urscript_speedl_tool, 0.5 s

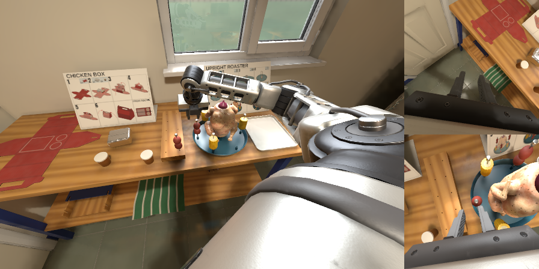R -38 375 489, -5 93 35, 99 0 13, 30. L -557 268 8, -37 86 34, 67 0 74, 30. Base. Head -40 45. Camera 552, 0 71 71, 100 0 0

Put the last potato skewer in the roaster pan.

speedl(in_tool([-0.095, -0.106, -0.085, 0.23, -0.05, -0.61]), a=5) # right
rq_move(185) # right
speedl(in_tool([0.000, 0.000, 0.000, 0.00, 0.00, 0.00]), a=5) # left
rq_move(185) # left
set_base([0.000, 0.000, 0.000])
set_head([0.00, 0.00])
